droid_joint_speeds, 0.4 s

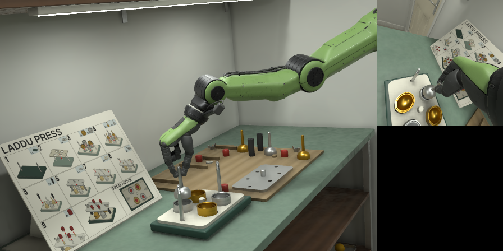R joints 61 19 33 -59 16, 736 -402 133, 0 0 -100, 87 -49 0, 0, tips 16 37 124, 17 56 126, 6 45 63, -10 44 55. Torso joints 779. Base. Camera 1523 612 521, -62 -76 -21, -76 65 -10

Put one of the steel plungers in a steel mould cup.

[-0.06, 0.00, 0.06, 0.04, 0.01, 1.00, 0.000, 0.000, 0.000, 0.000, 0.000, 0.000, 0.000, 0.000, 0.000, 0.000, 0.000, 0.000, 0.000, 0.000, 0.000, 0.000]
